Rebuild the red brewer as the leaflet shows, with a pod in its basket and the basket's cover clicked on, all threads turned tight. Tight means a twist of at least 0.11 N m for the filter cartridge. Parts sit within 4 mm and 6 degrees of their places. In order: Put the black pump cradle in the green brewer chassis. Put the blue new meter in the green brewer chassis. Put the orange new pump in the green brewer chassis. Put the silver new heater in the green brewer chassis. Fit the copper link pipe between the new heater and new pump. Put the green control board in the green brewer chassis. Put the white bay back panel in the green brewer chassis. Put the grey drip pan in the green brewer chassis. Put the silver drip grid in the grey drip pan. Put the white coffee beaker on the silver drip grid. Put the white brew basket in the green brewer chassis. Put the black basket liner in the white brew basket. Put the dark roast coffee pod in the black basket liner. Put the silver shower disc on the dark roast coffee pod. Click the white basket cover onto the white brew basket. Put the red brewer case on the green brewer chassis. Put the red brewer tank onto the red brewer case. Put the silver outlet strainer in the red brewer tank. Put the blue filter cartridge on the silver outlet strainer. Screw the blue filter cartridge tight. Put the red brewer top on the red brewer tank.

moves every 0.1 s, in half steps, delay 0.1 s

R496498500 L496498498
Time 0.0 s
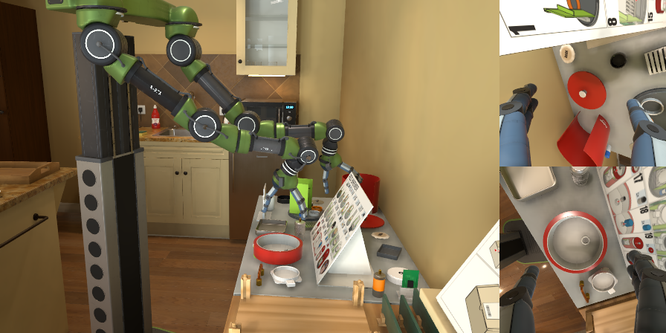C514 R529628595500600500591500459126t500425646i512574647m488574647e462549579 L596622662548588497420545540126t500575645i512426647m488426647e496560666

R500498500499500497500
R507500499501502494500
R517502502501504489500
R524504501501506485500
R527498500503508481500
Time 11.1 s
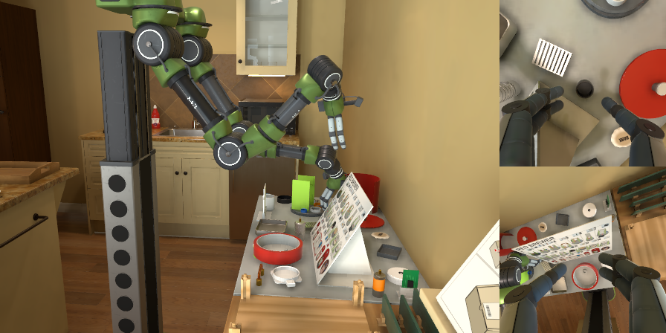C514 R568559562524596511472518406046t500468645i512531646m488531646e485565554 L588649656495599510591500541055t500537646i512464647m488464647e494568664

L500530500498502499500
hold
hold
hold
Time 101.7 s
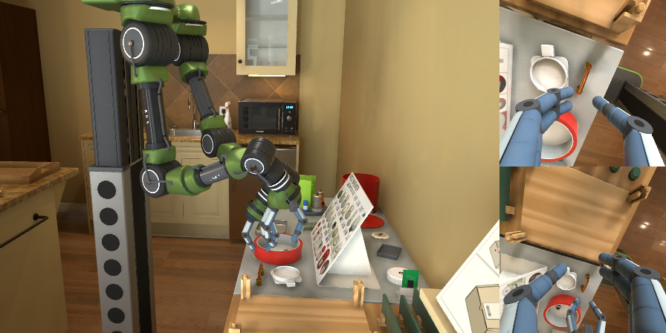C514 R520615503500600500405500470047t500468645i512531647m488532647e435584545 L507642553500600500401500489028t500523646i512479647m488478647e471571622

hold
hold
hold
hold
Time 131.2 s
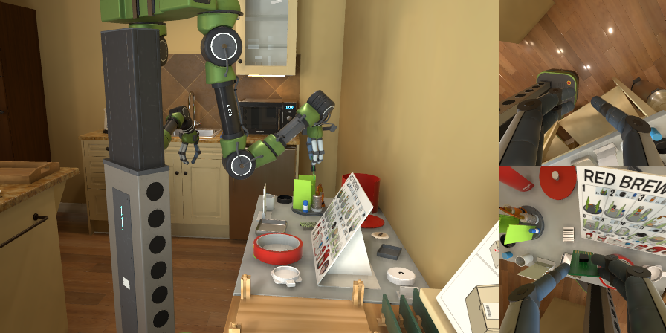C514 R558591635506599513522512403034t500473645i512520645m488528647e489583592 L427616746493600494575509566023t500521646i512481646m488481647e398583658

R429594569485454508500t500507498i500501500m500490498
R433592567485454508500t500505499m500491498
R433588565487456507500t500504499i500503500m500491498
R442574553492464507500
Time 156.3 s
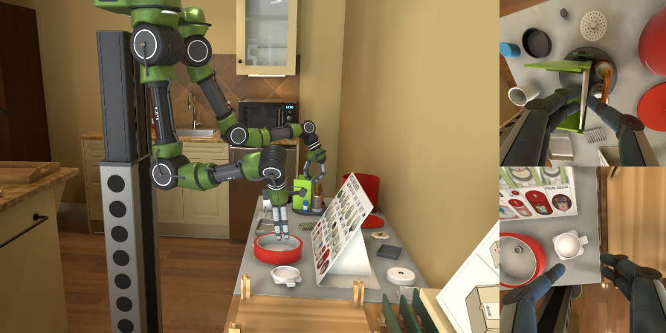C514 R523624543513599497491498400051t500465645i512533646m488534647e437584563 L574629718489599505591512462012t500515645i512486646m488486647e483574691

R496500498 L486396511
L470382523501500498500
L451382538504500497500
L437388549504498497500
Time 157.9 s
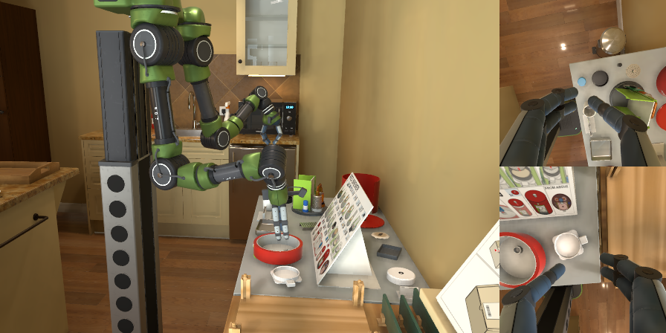C514 R523624543513599497491498400051t500465645i512533646m488534647e437584563 L525594760501599515593504465015t500516645i512485646m488484647e462579699

L394498585505500494500
L394498585506500492500
L394498585506498492500
L394498585508498493500
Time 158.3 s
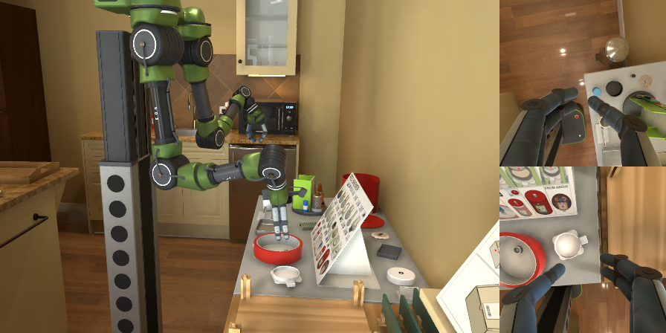C514 R523624543513599497491498400051t500465645i512533646m488534647e437584563 L506594776507598518594500465015t500516645i512485646m488484647e455579703

L394498585508498493500
L394500585507498495500
L396500582507498495500
L403498576507498495500
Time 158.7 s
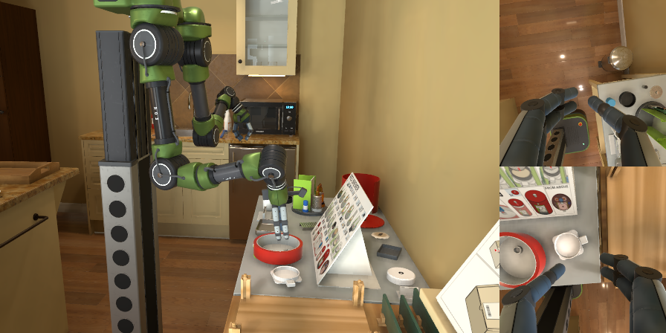C514 R523624543513599497491498400051t500465645i512533646m488534647e437584563 L491594789510597522594498466015t500516645i512485646m488484647e451578707

L423498559
L444498544504500496500
L469498522
hold
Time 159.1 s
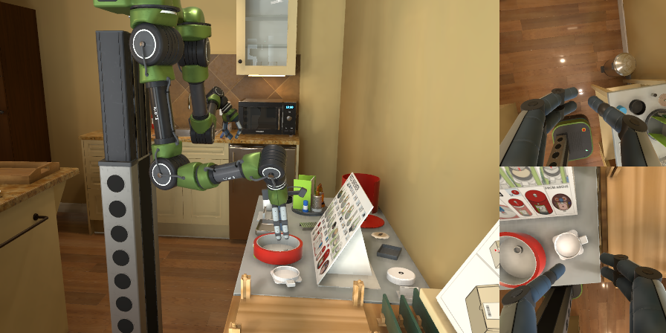C514 R523624543513599496491498400051t500465645i512533646m488534647e437584563 L479594799513596524594496466015t500516645i512485646m488484647e447576713

hold
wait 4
L497498496
hold
hold
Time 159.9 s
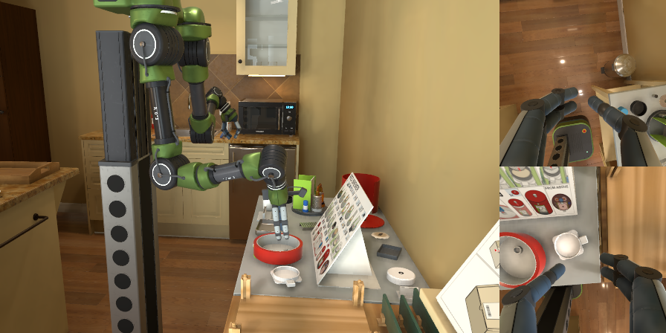C514 R523624543513599496491498400051t500465645i512533646m488534647e437584563 L478594800513596525594496466015t500516645i512485646m488484647e447576714

B499500496
B495502484
B489504468
B484507452
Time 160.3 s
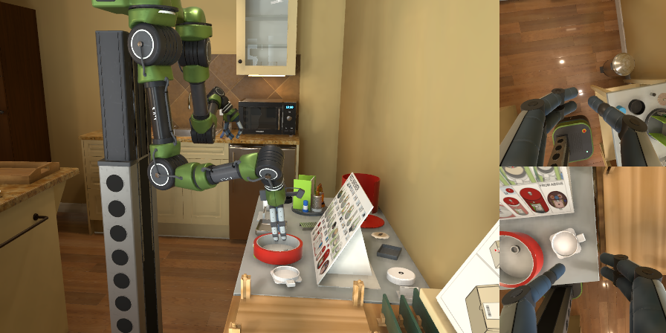C514 R520625540513599496488498401051t500465645i512533646m488534647e435584563 L483594798514596525593496463015t500516645i512485646m488484647e448576713

B480508441
B478509434
B477509431
B478510433
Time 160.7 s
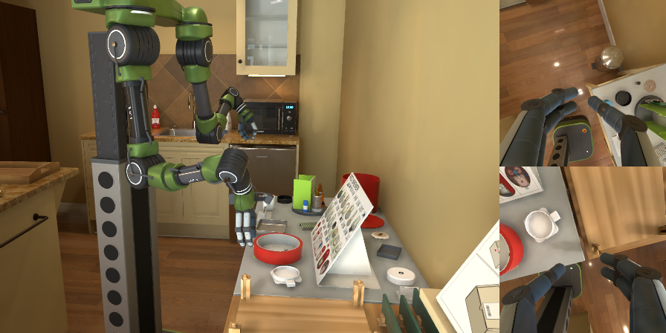C514 R495624528512599494470498405051t500465645i512533646m488534647e418584565 L504594789518596522585496448015t500516645i512485646m488484647e455576712

B481508440
B485506452
B490504467
B495503484
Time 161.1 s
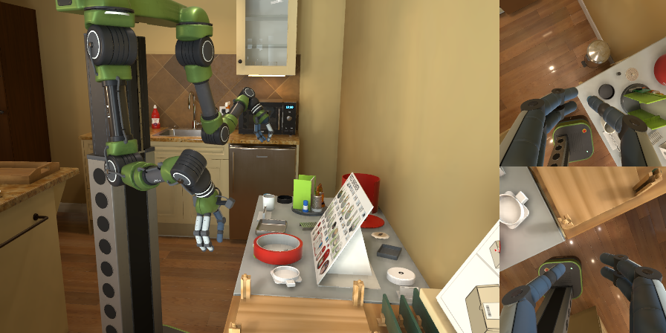C514 R471624521511599492455498411051t500465645i512533646m488534647e400584570 L523594777521596519575496434015t500516645i512485646m488484647e462576708

B499502489
L499498497 B500504480
B500508464
B500511449
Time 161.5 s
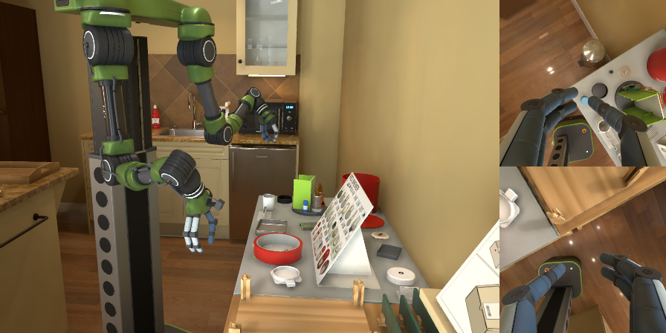C514 R465624519511599491450498413051t500465645i512533646m488534647e396584572 L531593771522596517572496430015t500516645i512485646m488484647e465576707

B500513438
B500514432
B500515431
B500514434
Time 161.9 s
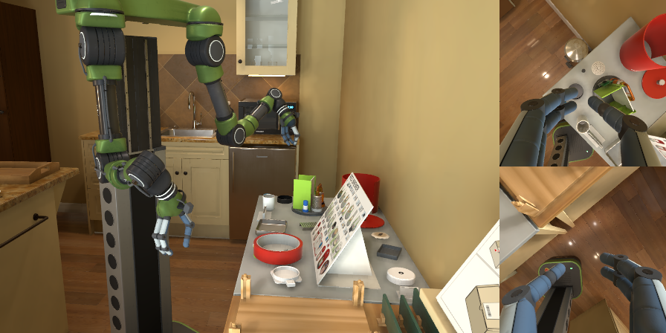C514 R446624514509599489435498424051t500465645i512533646m488534647e388584579 L556594750525596513558496418015t500516645i512485646m488484647e479576699

B500512442
B500509455
B500506470
B500503486
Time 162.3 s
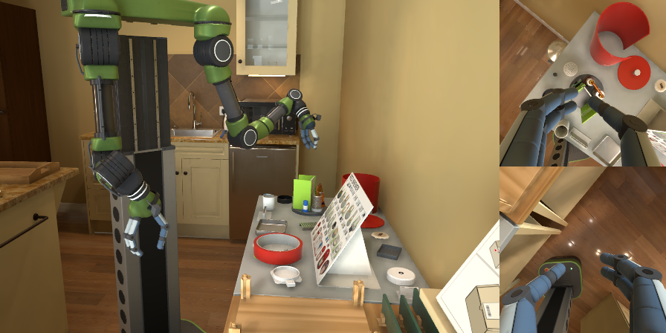C514 R429624513507599488424498435051t500465645i512533646m488534647e381584586 L575594729526596509544496410015t500516645i512485646m488484647e492576689

B499502489
R497498501 B498504478
B496508460
B495511446
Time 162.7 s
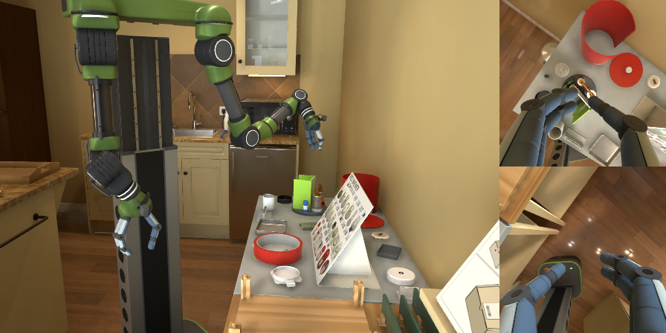C514 R422624513506599488421498439051t500465645i512533646m488534647e379584589 L580593720527596507539496408015t500516645i512485646m488484647e495576686

B495512437
B495513431
B495514431
B495513435
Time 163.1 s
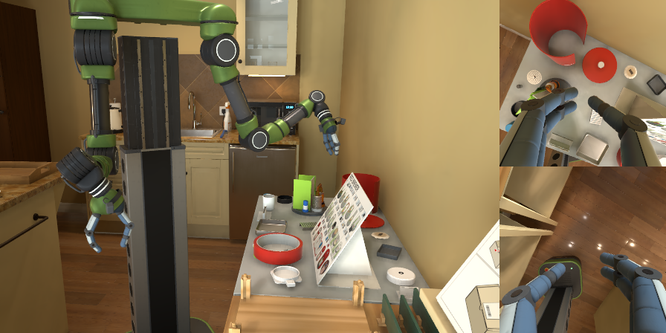C514 R400624518504599487410498455051t500465645i512533646m488534647e372584600 L594594692528596502521496402015t500516645i512485646m488484647e504576675

B496511444
B496508456
B498505472
B499503487
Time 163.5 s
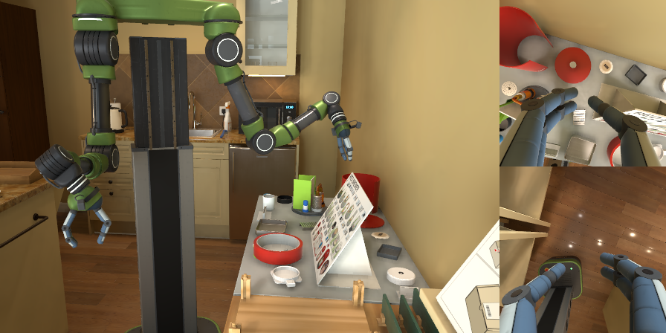C514 R382624525502599486405498470051t500465645i512533646m488534647e368584612 L602594666528596498505496400015t500516645i512485646m488484647e510576661

B499506488
B498513476
B498522459
B497530445
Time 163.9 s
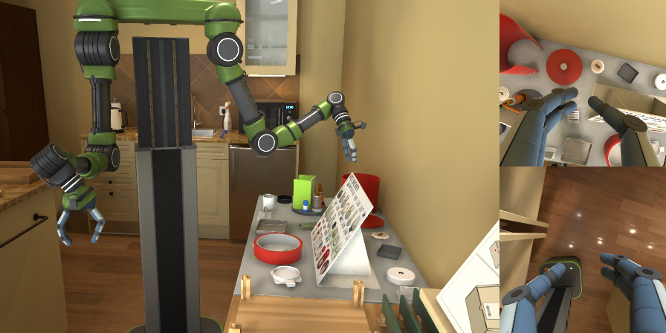C514 R377625529501599486403498477051t500465645i512533646m488534647e370584617 L606593654528596496498496400015t500516645i512485646m488484647e515576656

B497536436
B497539432
B497538432
B497534437
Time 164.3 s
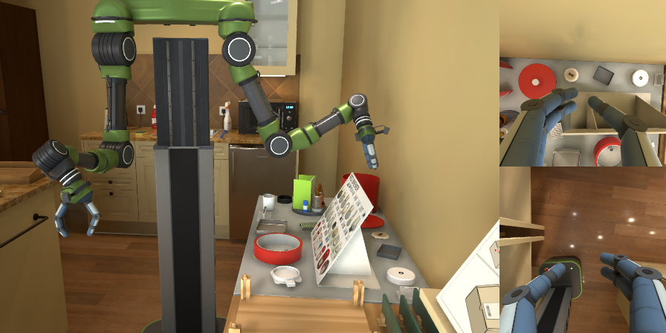C514 R371624542499599486400498494051t500465645i512533646m488534647e376584628 L618594627527596491481496402015t500516645i512485646m488484647e526576646

B497528447
B498521461
B499512477
hold
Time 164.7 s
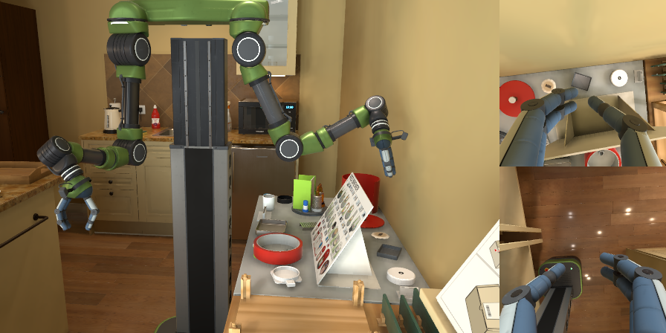C514 R366624554497599487400498508051t500465645i512533646m488534647e384584639 L622594602525596487467496406015t500516645i512485646m488484647e535576633

hold
hold
hold
hold
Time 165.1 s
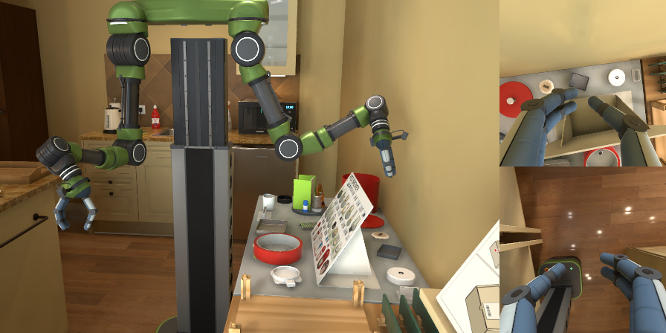C514 R364624554497599487400498509051t500465645i512533646m488534647e385584640 L621593601525596487467496406015t500516645i512485646m488484647e535576631

hold
hold
hold
hold
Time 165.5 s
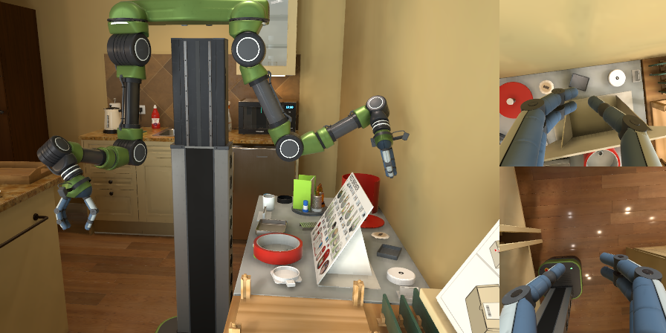C514 R365624554496599487400498509051t500465645i512533646m488534647e385584640 L622594601525596487467496406015t500516645i512485646m488484647e536576631

hold
R498494504 L498494504
R499488502e500490500 L499488502e500490500
R499486502e500486500 L499486502e500486500
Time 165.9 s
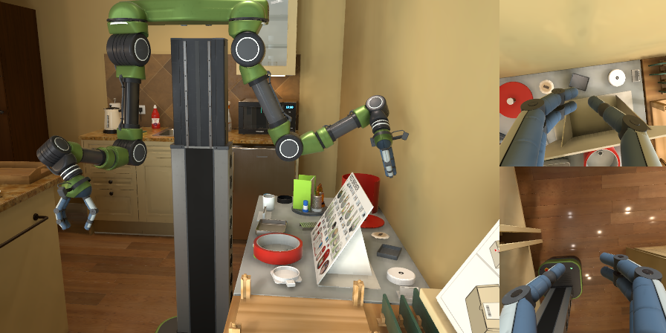C514 R365624554497599487400498509051t500465645i512533646m488534647e385584640 L622593601525596487467496406015t500516645i512485646m488484647e536576631

hold
hold
hold
hold
L498510504t500507500i500493500m500493499
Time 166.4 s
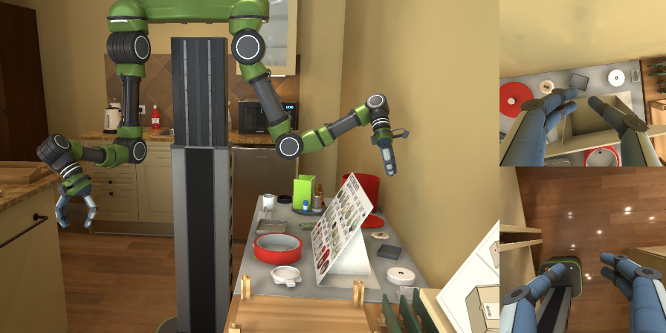C514 R365622554497599487400498509051t500465645i512533646m488534647e385582640 L622592601525596487467496406015t500516645i512485646m488484647e536574631

L498526504501502503500t500515500i500485500m500485499
L500554504502506505500t500522500i500477500m500478500
L500580504505508507500t500526500i500474500m500474500
L501600503506510510500t500527500i500472500m500472500
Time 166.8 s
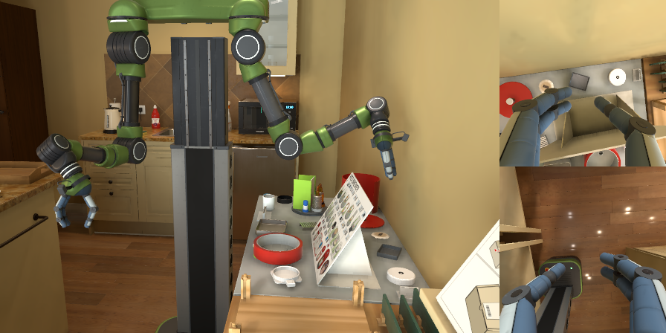C514 R365622554497599487400498509051t500465645i512533646m488534647e385582640 L622596601524596487466496406040t500529646i512472647m488472646e535575632

L501610503506510510500t500523500i500477500m500477500
L501612503506510510500
L500614504506510510500
L500614504506510510500
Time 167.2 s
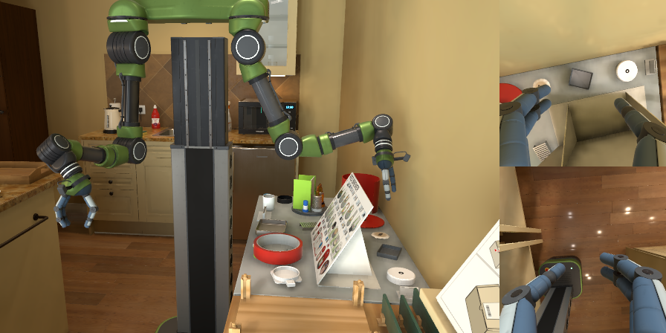C514 R365622554497599487400498509051t500465645i512533646m488534647e385582640 L622614601517598490461497408097t500558646i512444647m488444647e535575631

L500616504506510510500
L500614504507510508500
L500614504507510508500
L499612502507510508500
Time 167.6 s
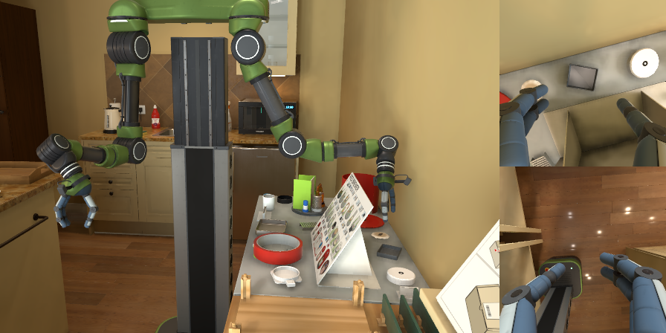C514 R365622554497599487400498509051t500465645i512533646m488534647e385582640 L623633601511599493455498410101t500560646i512442647m488442647e539573630

L501604503507510508500
L499582502
L498556504504506504500
L496530503
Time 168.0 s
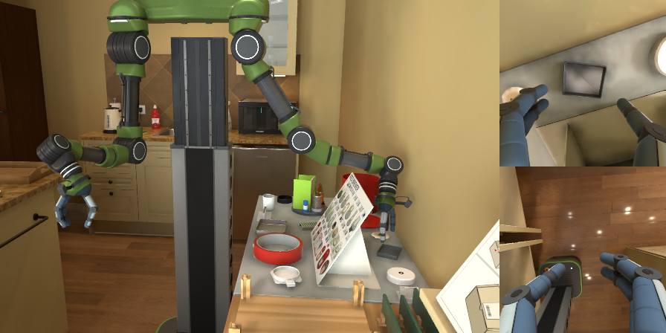C514 R365622554497599487400498509051t500465645i512533646m488534647e385582640 L623653602505600497450500413101t500560646i512442647m488442647e549567629

hold
hold
hold
hold
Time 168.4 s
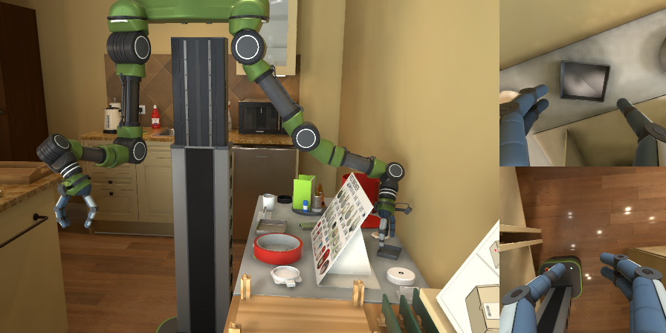C514 R365622554497599487400498509051t500465645i512533646m488534647e385582640 L623656602504600497449500414101t500560646i512442647m488442647e550566628

hold
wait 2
L496504503
L496510503
L496518503
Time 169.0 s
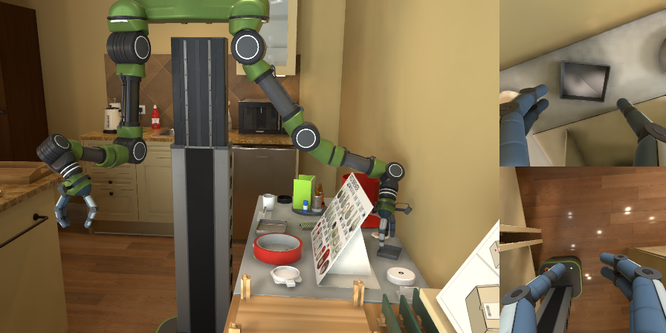C514 R365622554497599487400498509051t500465645i512533646m488534647e385582640 L623656602504600497449500414101t500560646i512442647m488442647e550566628

L496526500
L496534500
L497536501
L498530504
